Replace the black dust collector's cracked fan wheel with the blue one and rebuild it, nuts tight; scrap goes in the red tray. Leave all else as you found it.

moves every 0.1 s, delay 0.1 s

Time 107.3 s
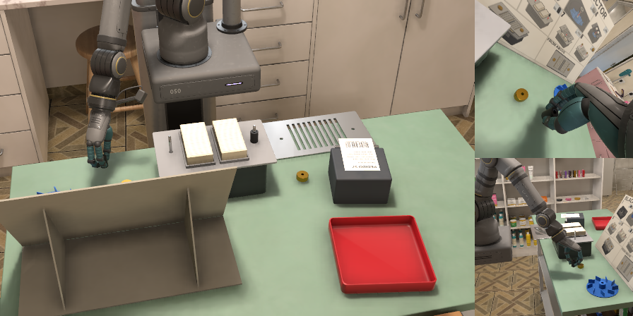C540 R426736527501600500465500406011t513528604i520551605m505552605e449629600

R496517500
R498510500
R500506500
hold
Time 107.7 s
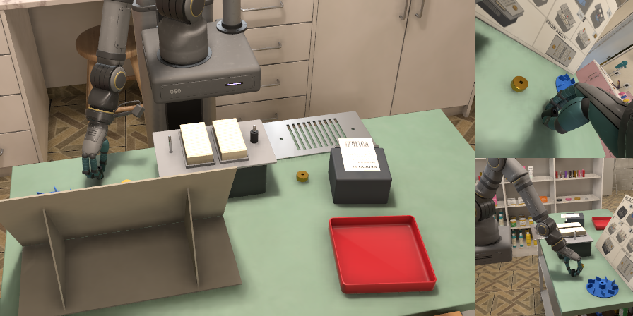C540 R423743528500600500459500409011t513528604i520551605m505552605e448632594

hold
hold
Rt501506498i500497499m500497499
R500500500t500499500i500499500m500500501
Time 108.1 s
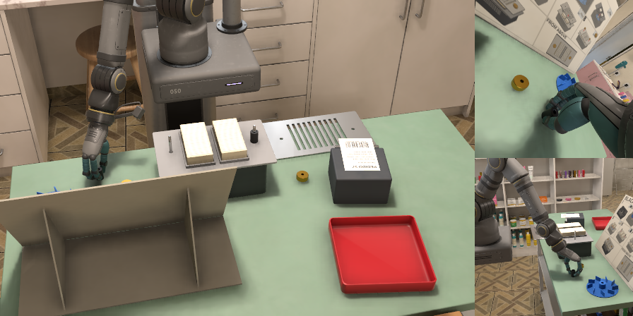C540 R423744528500600500459500409011t513528604i520551605m505552605e448632594

Ri500501500m500501500
Rt500499500i500502500m500502500
Rt500499500i500503500m500503500
Rt500498500i500503500m500503500
Rt500491500i500509500m500508500
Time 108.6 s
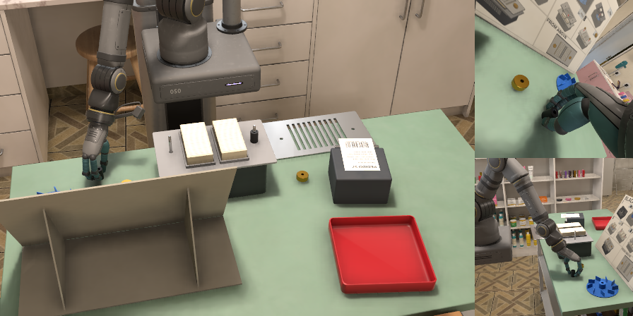C540 R423744528500600500459500409016t512526604i520554605m505555605e448632594

R500499499t500486500i500514500m500513500
Rt500486500i500513500m500513500
hold
hold
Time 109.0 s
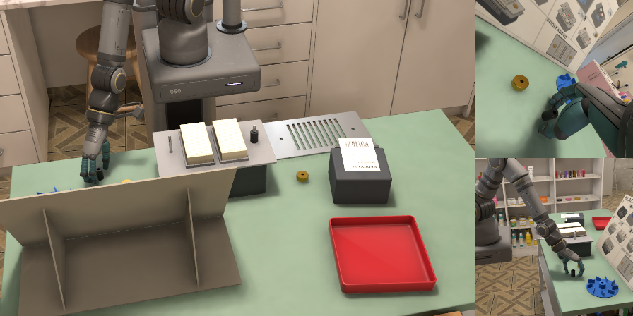C540 R423744528500600500459500409039t512514604i520566605m506566605e448632594

hold
R500500500i500501500
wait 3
R500496500
R500490500
R500481500
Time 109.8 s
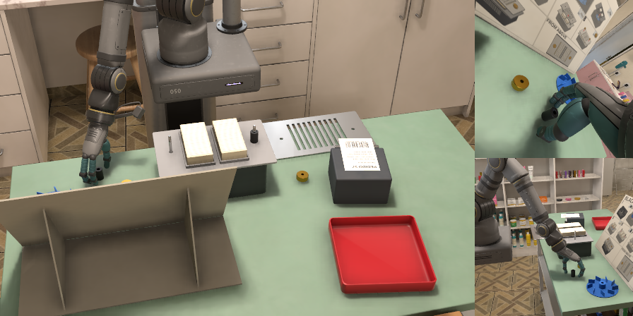C540 R423743528500600500459500409047t512510604i520569605m506570605e448632594

R500471499
R506461500500498500500
R516451500500494500500
R530448502501491500500
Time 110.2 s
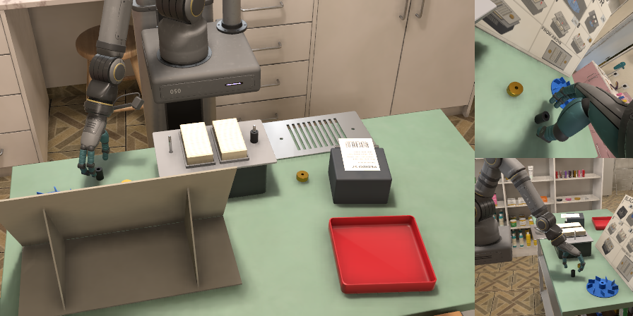C540 R424736528500600500460500409047t512510604i520569605m506570605e451628599

R543450503501489500500
R554456503501488500500
R561461503500487500500
R564466503500487500500
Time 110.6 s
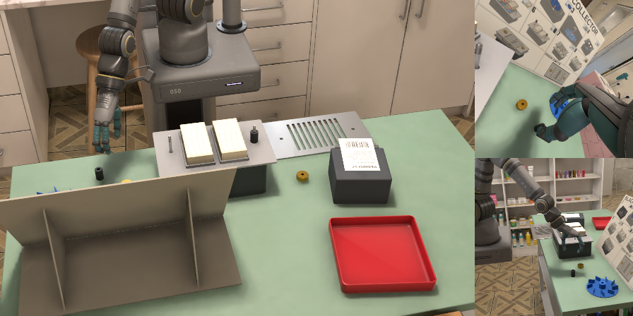C540 R435720528500600500469500405047t512510604i520569605m506570605e459622610

R566470504500487500500
R568473503501488500500
R569476504501488499500
R570478503500487499500
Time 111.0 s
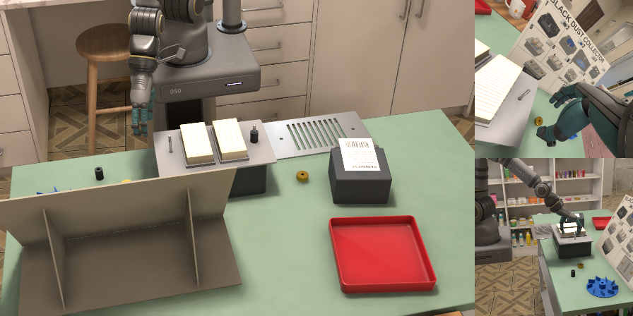C540 R456710529499600500483500401047t512510604i520569605m506570605e467620620

R571480504500487499500
R571483504500487500500
R572486504500488500500
R572489503500487500500
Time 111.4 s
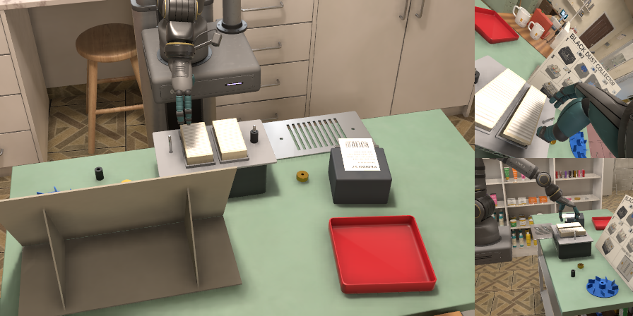C540 R475704530500600500495500400047t512510604i520569605m506570605e470619626

R573493503500487499500
R568501504501488499500
R559512503500489499500
R543519502500491499500
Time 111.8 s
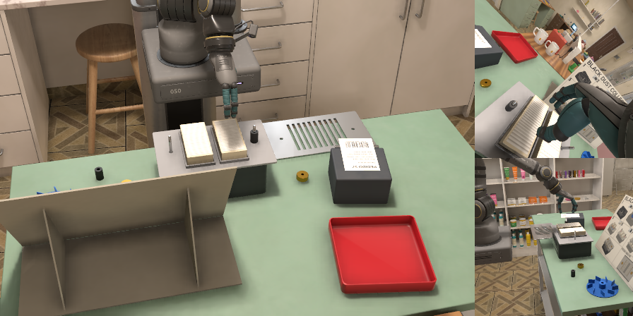C540 R501700531500600500511500401047t512510604i520569605m506570605e471619623

R526520501
R511517500
R504512500
R500508500
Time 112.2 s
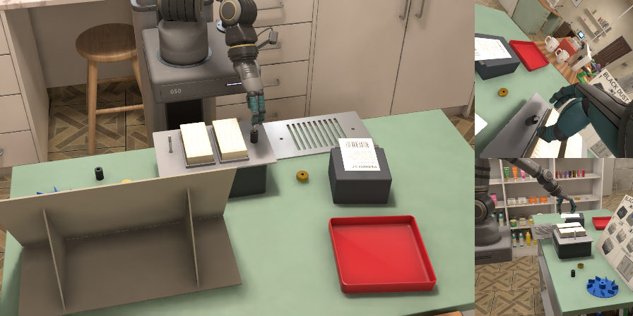C540 R512706532500600500518500402047t512510604i520569605m506570605e471620617

R500504500500500500500
hold
hold
hold
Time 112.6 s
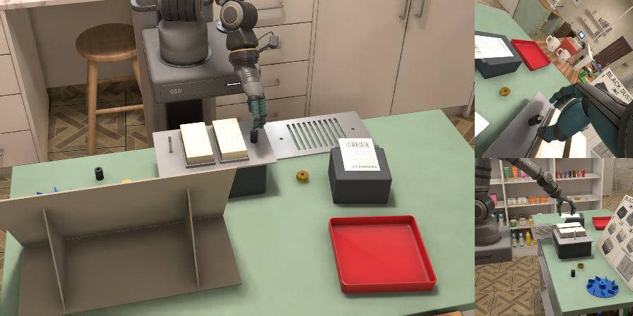C540 R512708532500600500518500402047t512510604i520569605m506570605e471620615

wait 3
R499500499
hold
hold
R498510498t500506500i500494500m500494500
R498521498t500512500i500489500m500489500
R499529498t500512500i500488500m500488500
R499531499t500511500i500488500m500488500e499506478
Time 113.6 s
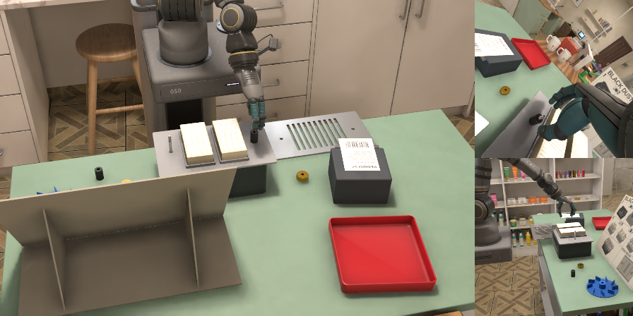C540 R512711532500600500518500402038t512514604i520565605m505565605e471621614

R500526500t500509500i500489500m500489500
R500519500t500508500i500494500m500495500
R500511500t500502500i499496500m500496500
Ri499498499
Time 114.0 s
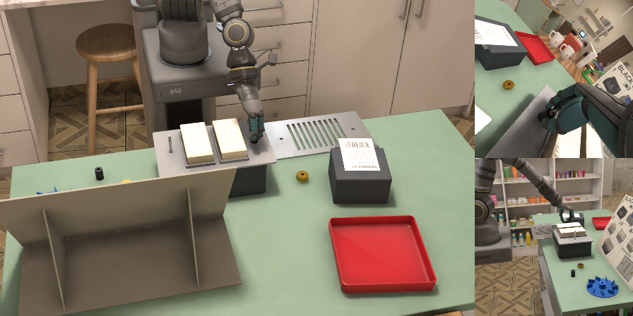C540 R512719531500600500518500402014t512525604i521552606m506552605e471623607

Rt501504498i499495498m500497498
Rt502510497i499493498m500495498
R499501500t502512496m499495498
Rt502512496i499493498m499495498
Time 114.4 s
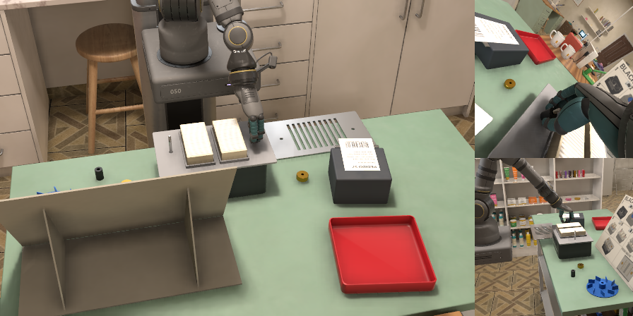C540 R512721532500600500519500402013t512525604i520551605m506550605e471623606

hold
R499500499i498492498m500495498
hold
hold
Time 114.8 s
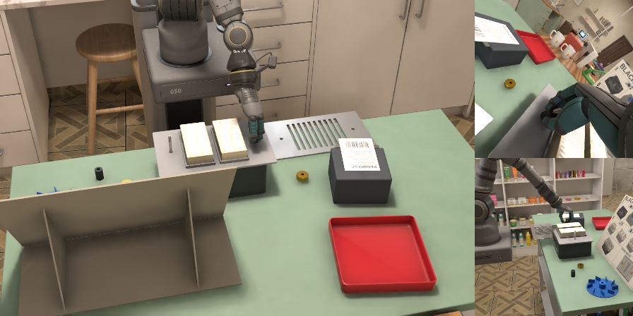C540 R512721532500600500519500402011t512527604i520550605m505549604e471623607

hold
R499497499
R499493500
R499486500
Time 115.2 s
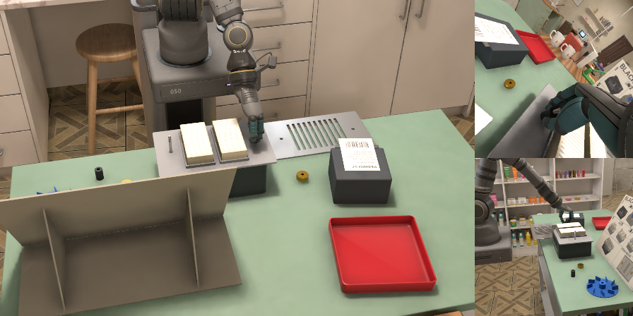C540 R512721532500600500519500402011t513526604i520550606m505549605e471623607

R500480500
R499473499
R500468499t500511497i499492497
R499464499
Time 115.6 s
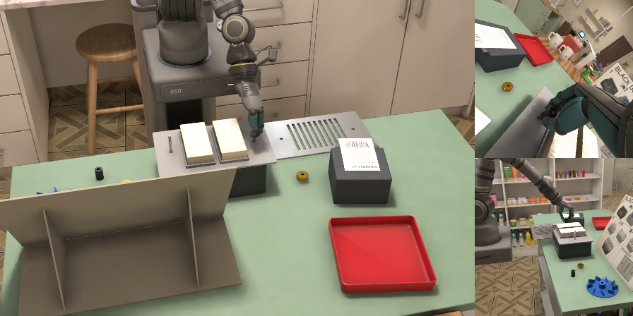C540 R512715532500600500518500402011t513527604i520550606m505549605e471622610

R500464500500498500500
R500466501501489500500
R501469501501478500500
R501472501501470500500
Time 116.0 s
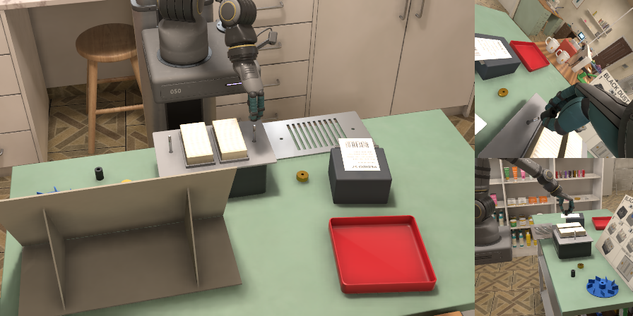C540 R512704532500600500521500402011t512526604i520549605m505549605e471620617

R506478499500463500500
R515490496499455499500
R523505491499449499500
R527522485499447499500
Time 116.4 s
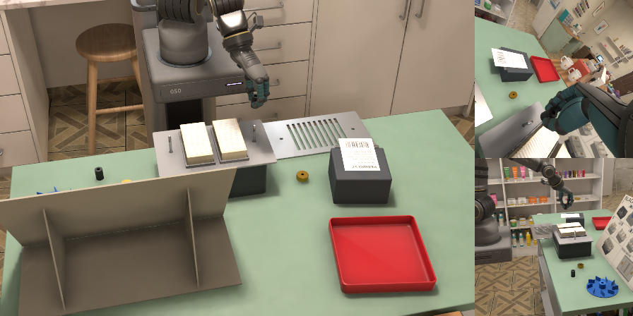C540 R513697532499600501555501416011t512526604i520549605m505549605e471620619

R530535478500454499500
R532546472500469499500
R534552468
R535556466
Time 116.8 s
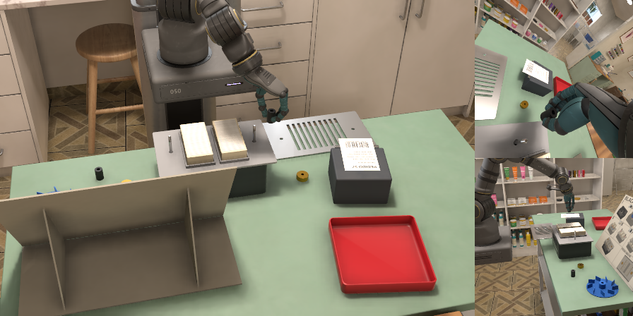C540 R522706526499600501589501453011t512526604i520549605m505549605e465626598

R535557465
R534558464
R531558466
R526557470
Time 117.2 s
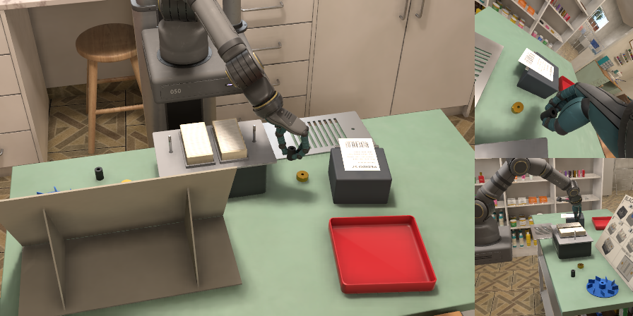C540 R533723515500600501591501458011t511526604i520549605m505549605e469640580

R519550478
R510538487
R505525494
R501515498
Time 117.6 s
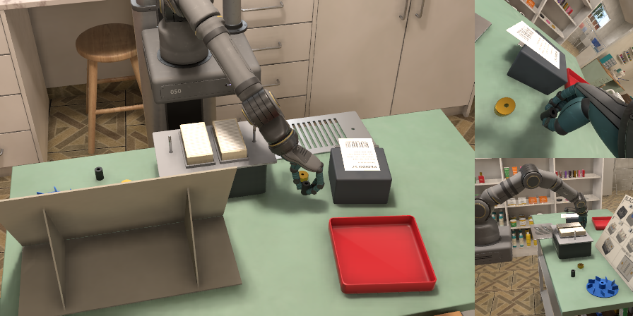C540 R540739507500600501591501458011t511526604i520549605m505549605e476654571

R500509499
Rt503512497m500496499
hold
hold
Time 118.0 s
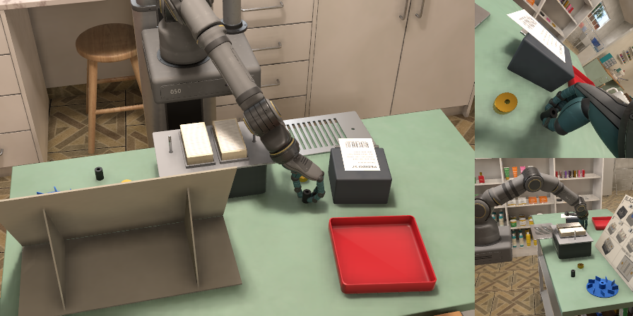C540 R541743506500600500591500458011t512526604i520549605m505549605e476657569

hold
Rt501507498i499496499m500498499
Rt500501500i500499500m500499500
Rt500499500i500501500m500501500
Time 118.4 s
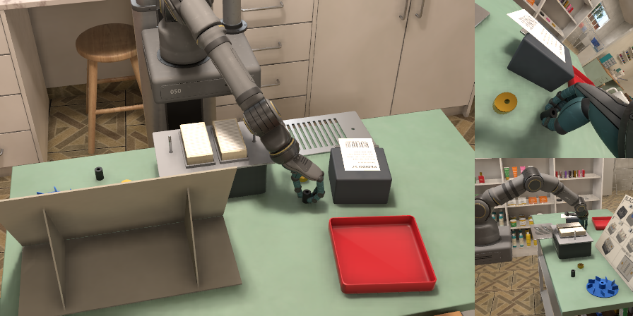C540 R541743506500600500591500458011t512526604i520550605m505549605e476657569

Rt500498500i500502500m500502500
Rt500498500i500502500m500503500
Rt500498500i500503500m500503500
Rt500493500i500509500m500510500
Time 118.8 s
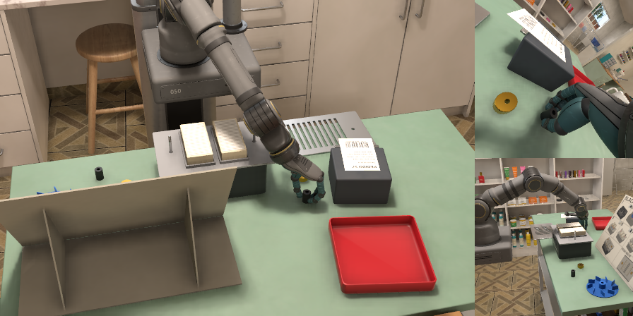C540 R541744506500600500591500458015t512524604i521552606m505551605e476657569

Rt501487500i500514500m500514500
Rt501483500i499518500m500518500
Rt501481500i499518499m500518500
Rt500488500
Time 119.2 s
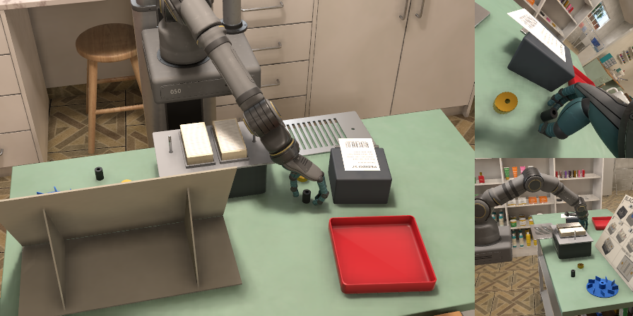C540 R541744506500600500591500458034t512515604i521562606m505562605e476657569

Rt500494500
hold
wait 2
R499498500
R499495500
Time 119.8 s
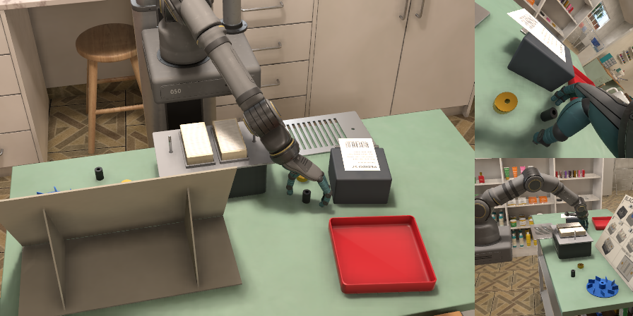C540 R541744506500600500591500458063t513501605i520577605m505577605e476657569

R499490500
R500482500
R500472500
R497461502500497500500
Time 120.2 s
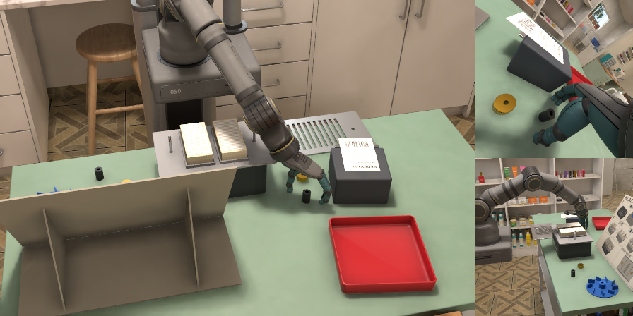C540 R541741506500600500591500458063t513501605i520577605m505577605e476656570

R491450505500492500500
R481444509500486500500
R471443514500483500500
R461447519500481500500
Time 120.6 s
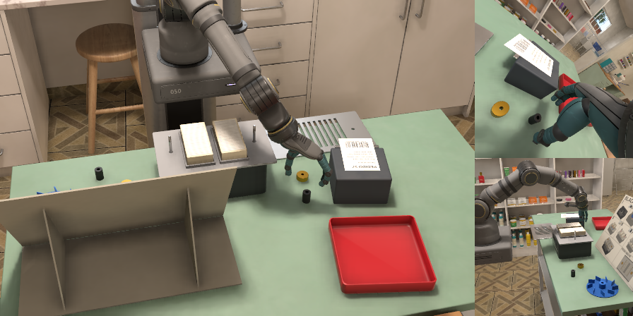C540 R539730507500600500593500462063t513501605i520577605m505577605e473649574

R454453523501480500500
R448459526501480500500
R444466527501480500500
R441472529501480500500
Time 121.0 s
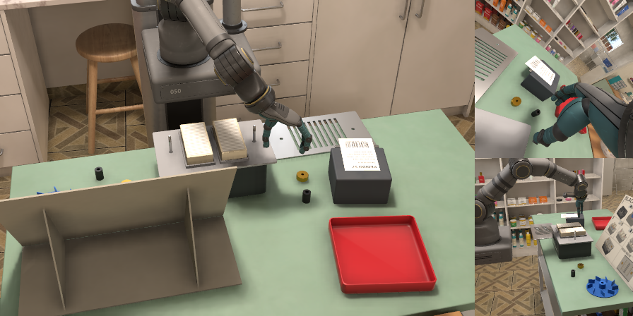C540 R526712514500600499599500484063t513501605i520577605m505577605e463640580

R439480530501480500500
R443492529501481500500
R451508524501482500500
R464519518501485500500
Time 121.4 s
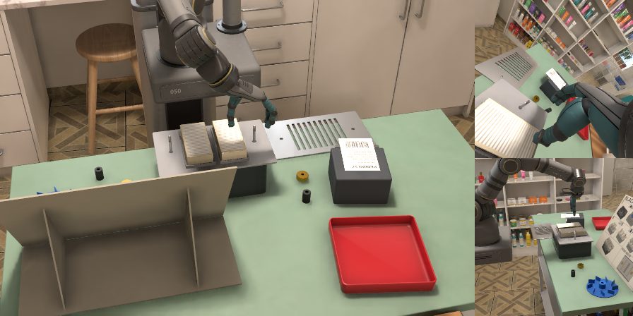C540 R507705523500600499600500506063t513501605i520577605m505577605e454634589

R479522510
R490519505
R497513502
R499509500
